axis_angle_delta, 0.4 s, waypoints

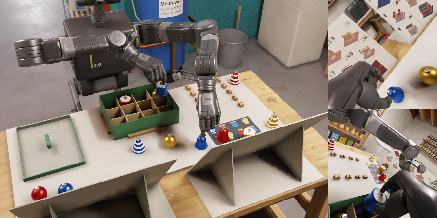R 457 124 1017, 24 24 -94, 67 66 34, 16, tips 15 25 124, 15 67 126, 7 45 62, -10 43 55, -22 42 50. L 711 186 962, 4 -2 -100, -94 34 -4, 23, tips 15 -21 125, 15 -73 125, 6 -44 74, -10 -41 66, -21 -39 60. Base. Camera 1575 -297 1852, -72 28 -63, 37 93 -1

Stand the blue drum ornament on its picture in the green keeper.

right position: 0.2 0.0 -4.9; rotation: -0.01 0.92 0.40 1.2; gripper: 0.0; thumb: 0.0 1.0 -0.2; index: 0.1 -0.9 -0.2; middle: 0.0 -0.1 0.1; ring: 0.0 0.0 0.0; little: 0.0 0.0 0.0
left position: 0.0 0.0 0.0; thumb: 0.0 0.0 0.0; index: 0.0 0.0 0.0; middle: -0.1 0.0 0.0; ring: 0.0 0.0 0.0; little: 0.0 0.0 0.0
base: 0.0 0.0 0.0
